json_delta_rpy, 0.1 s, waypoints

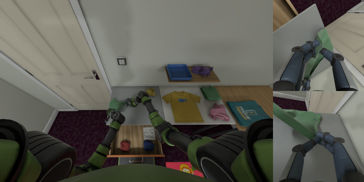R 560 104 909, 41 68 -61, 90 -18 40, 0, tips 0 0 143, 12 2 146, -12 4 146. L 429 240 906, 30 24 -92, 50 79 37, 0, tips 0 0 144, 12 -5 147, -12 -4 146. Base. Head 0 55. Camera 105 1 1758, 57 0 -82, 0 -100 0

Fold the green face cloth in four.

{"right": {"position": {"x": -44.7, "y": -64.9, "z": -25.7}, "rotation": {"roll": 0.0, "pitch": 0.4, "yaw": -1.3}, "thumb": {"thumb_x": 0.0, "thumb_y": 25.4, "thumb_z": -17.8}, "index": {"index_x": 0.0, "index_y": -21.7, "index_z": -12.9}, "middle": {"middle_x": 0.0, "middle_y": -22.4, "middle_z": -13.0}}, "left": {"position": {"x": -36.2, "y": -57.9, "z": -26.0}, "rotation": {"roll": -0.1, "pitch": 0.1, "yaw": -1.8}, "thumb": {"thumb_x": 0.0, "thumb_y": -27.7, "thumb_z": -19.8}, "index": {"index_x": 0.0, "index_y": 25.9, "index_z": -15.0}, "middle": {"middle_x": 0.0, "middle_y": 23.5, "middle_z": -13.9}}, "base": {"forward": -0.5, "left": 0.0, "turn_left": 0.0}, "head": {"pan": -0.3, "tilt": 0.1}}
